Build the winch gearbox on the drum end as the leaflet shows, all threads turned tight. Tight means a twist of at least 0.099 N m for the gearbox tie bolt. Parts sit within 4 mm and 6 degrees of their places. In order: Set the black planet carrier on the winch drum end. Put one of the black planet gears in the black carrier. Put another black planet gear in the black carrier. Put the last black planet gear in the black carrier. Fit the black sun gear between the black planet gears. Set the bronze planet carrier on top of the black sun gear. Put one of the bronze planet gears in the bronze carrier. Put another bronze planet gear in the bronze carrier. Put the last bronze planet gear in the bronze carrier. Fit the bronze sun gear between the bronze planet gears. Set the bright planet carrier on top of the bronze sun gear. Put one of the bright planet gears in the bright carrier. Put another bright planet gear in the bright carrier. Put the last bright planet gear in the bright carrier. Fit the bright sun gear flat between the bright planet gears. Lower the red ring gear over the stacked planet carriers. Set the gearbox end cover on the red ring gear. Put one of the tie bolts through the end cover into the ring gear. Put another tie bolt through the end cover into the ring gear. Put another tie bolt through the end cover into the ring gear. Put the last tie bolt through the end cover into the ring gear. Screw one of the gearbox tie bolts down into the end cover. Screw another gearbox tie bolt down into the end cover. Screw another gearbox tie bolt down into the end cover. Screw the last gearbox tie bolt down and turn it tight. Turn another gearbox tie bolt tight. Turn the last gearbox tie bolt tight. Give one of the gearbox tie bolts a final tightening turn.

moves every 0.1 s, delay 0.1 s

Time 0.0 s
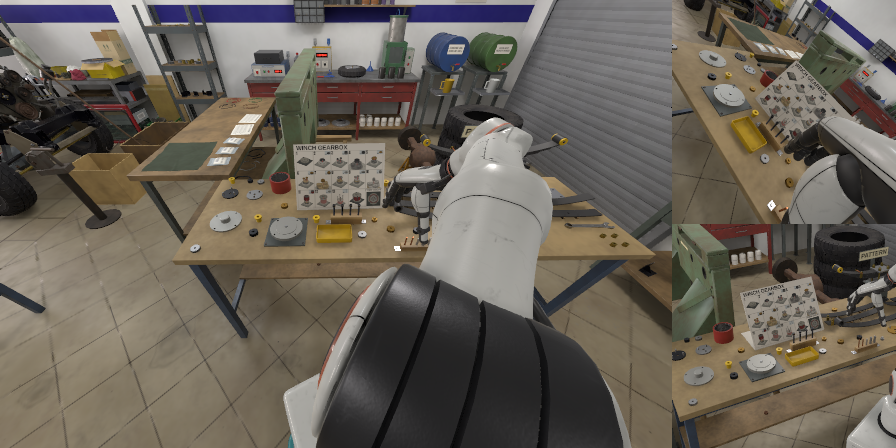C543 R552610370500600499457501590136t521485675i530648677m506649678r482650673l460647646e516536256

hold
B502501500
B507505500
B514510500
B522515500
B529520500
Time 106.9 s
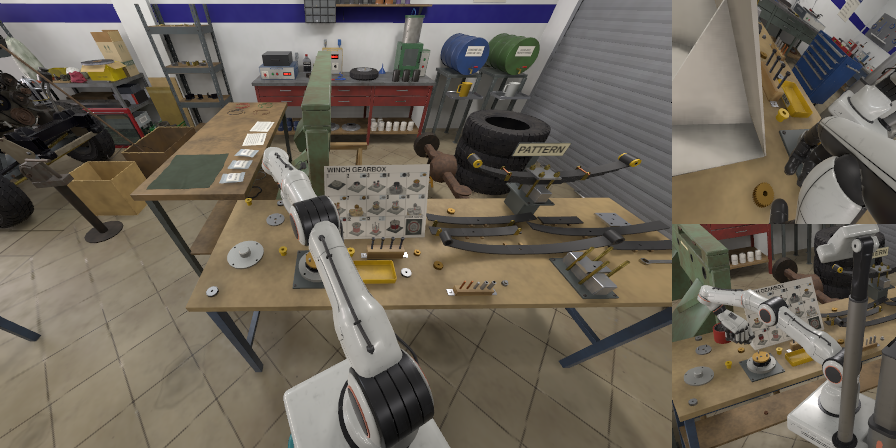C543 R475668420500600500570500429022t524536654i524597657m509562605r486557594l469555584e492591347

R505522502
R504527501
R502525500
R501519499
R501512499
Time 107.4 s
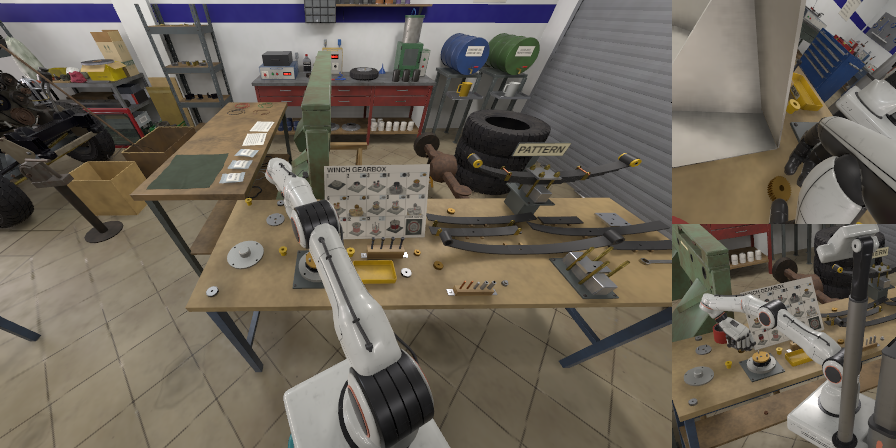C543 R476680421500600500570500429022t524536654i524597657m509562605r486557594l469555584e492595349

R501505499
Ri500501501
hold
hold
Rt500505500i500497501
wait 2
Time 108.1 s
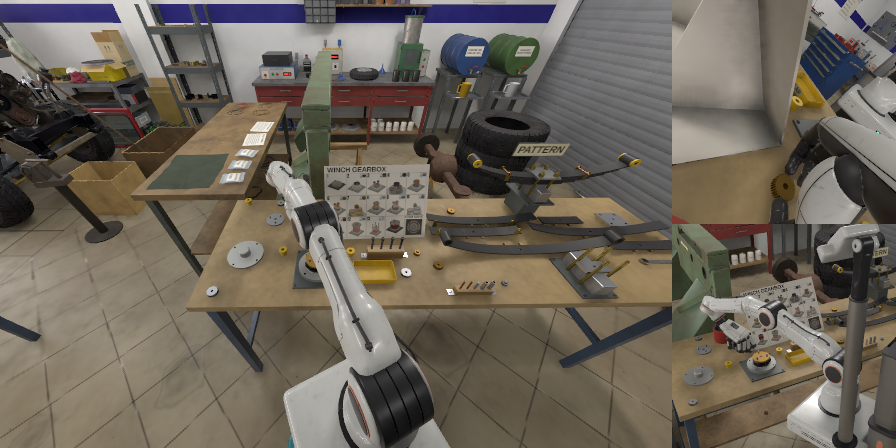C543 R477682421500600500570500429019t524538654i524595655m509562605r486557594l469555584e492596349

R500502500t500497500i500497501
Ri500497501
hold
Ri500497501
hold
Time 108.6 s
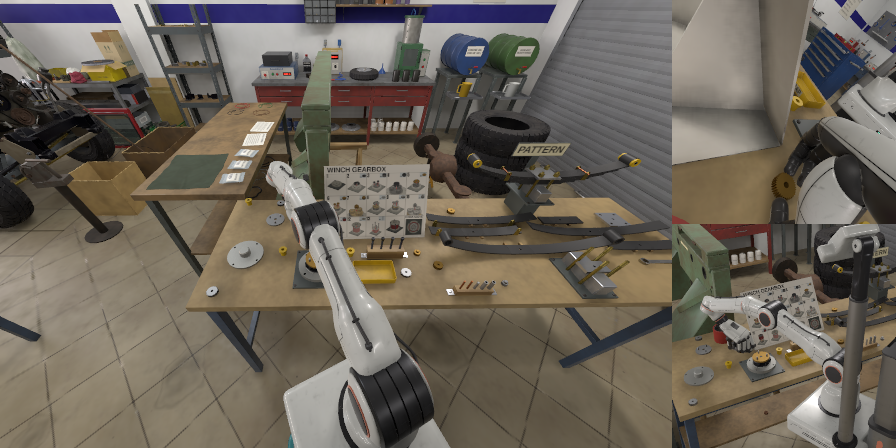C543 R476682421500600500570500429018t524537654i525592655m509562605r486557594l469555584e492596349

Ri500497501
Ri500497502
hold
Ri500500501
Rt501509498i501496499m500500498r500500498l501501499
Rt502516496i502490496m500499495r500500496l501501496
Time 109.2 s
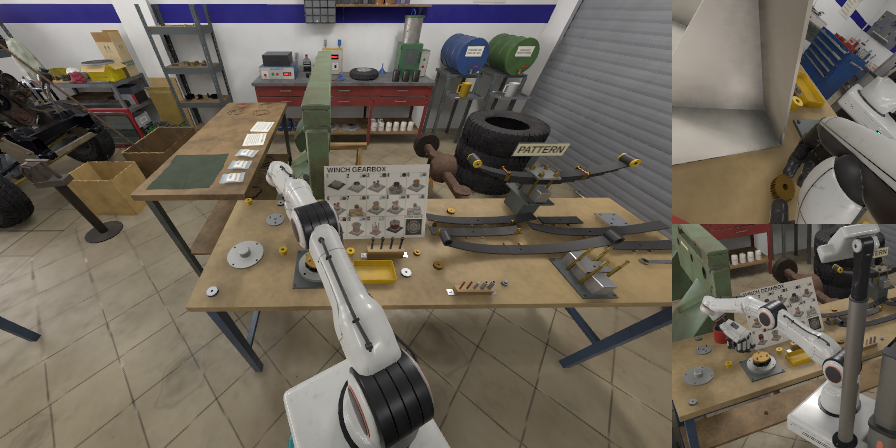C543 R476682421500600500570500429017t524537654i525589655m509562605r486557594l469555584e492596349

Rt502520493i503485493r500500496
Rt501517494i502485494m500500495r500500496l501501496
Rt501517494i502484493m500500495r500500496l501501497
Ri502484494r500501496l501501497
Rm500500496r500501496l500501497
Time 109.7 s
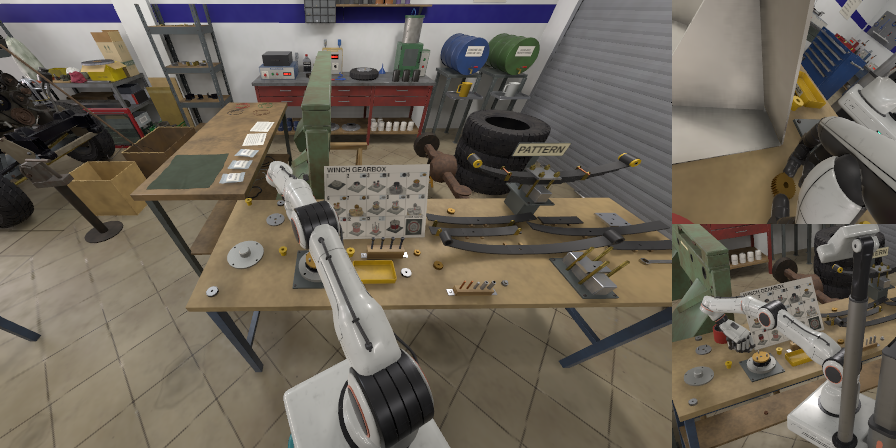C543 R476682421500600500570500429012t524542654i525589655m509562598r486557588l470557579e492596349

Rm500500496r500501496l500501497
hold
R501496499500500500500m500501496r500501496l500501497
R501486499
R501472496i503483492m500502498r499502498l500501498
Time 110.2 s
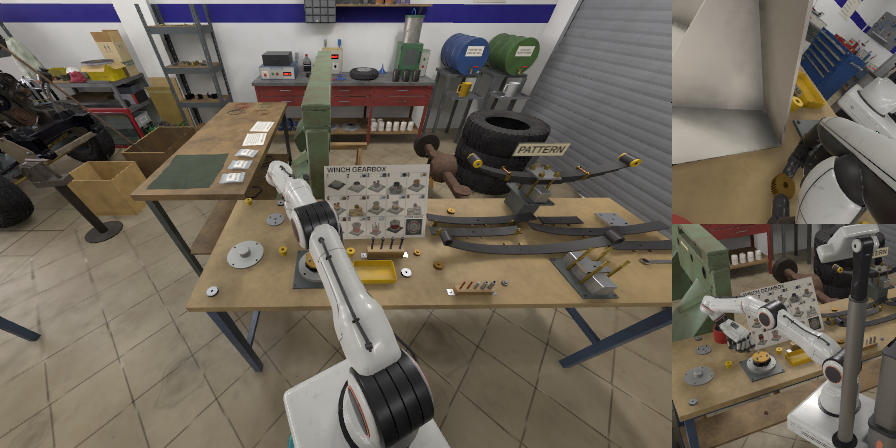C543 R477681421500600500571500429012t524542654i525589656m509562591r486558582l469559574e492596349

R501461491500501500500
R502460481500503500500m500501499r499502499
R503466469500505500500
R504472459499506500500
R504478454499506500500
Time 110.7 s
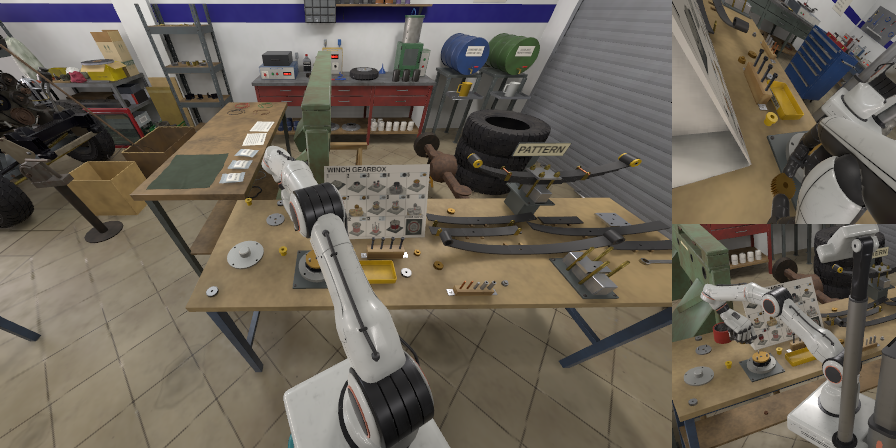C543 R477663411499600501567501426013t524542654i525589656m509564589r486560580l469560572e494579342

R504485452499507499500
R504492451498508499500
R504498451498508499500
R504502452498507500500
R504504457498506500500
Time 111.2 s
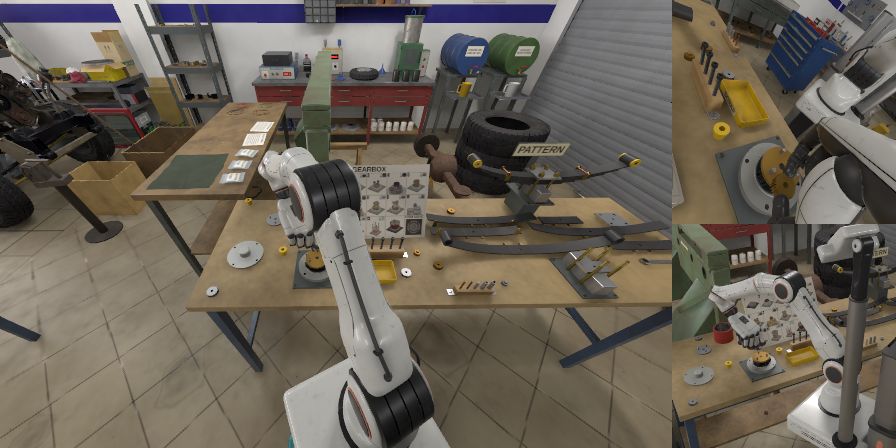C543 R479659386500600502557501418013t524542654i525589656m509564589r486560580l469560572e500557325

R504505467498505500500
R502503480498503500500
R501501491
hold
hold
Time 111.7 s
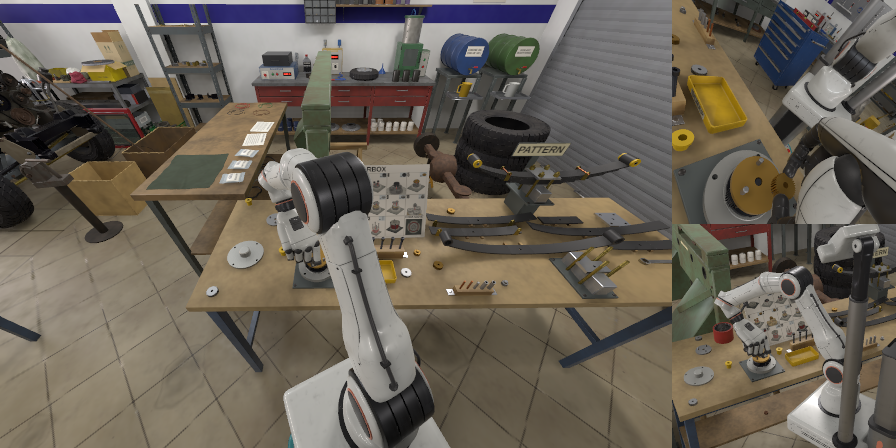C543 R480660374500600501552500414013t524542654i525589656m509564589r486560580l469560572e502550318

R502503499
R502507499
R501507499
R501504499
R501502499
